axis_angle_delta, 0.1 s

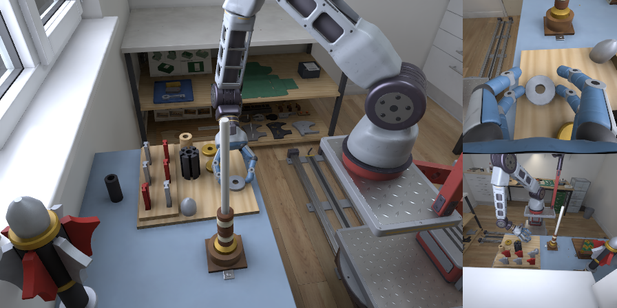R 664 -55 41, 0 79 -61, 100 -1 -1, 56, tips 18 -37 147, 18 36 147, -18 36 147, -18 -35 146. Base. Camera 790 617 686, -13 -77 -63, -99 16 1

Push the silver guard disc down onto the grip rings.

position: 0.0 0.0 0.2; gripper: 5.2; thumb: 0.0 0.2 0.0; index: 0.0 -0.3 0.0; middle: 0.0 -0.3 0.0; ring: 0.0 0.3 0.0
base: 0.0 0.0 0.0
